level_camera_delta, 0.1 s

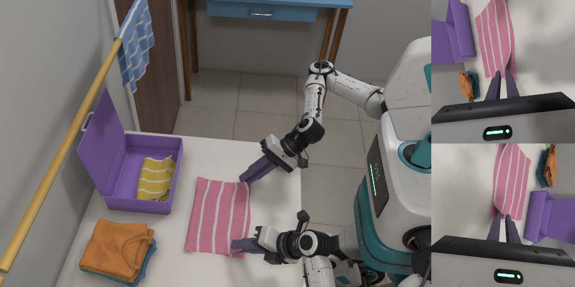R 92 1018 766, -71 68 -17, -70 -71 9, 14. L 61 1020 535, -64 68 34, 70 71 -9, 14. Base. Camera 1054, 0 74 67, 100 0 0

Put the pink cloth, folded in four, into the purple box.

R506496499499500494500 L506495499499500494500 B500500500
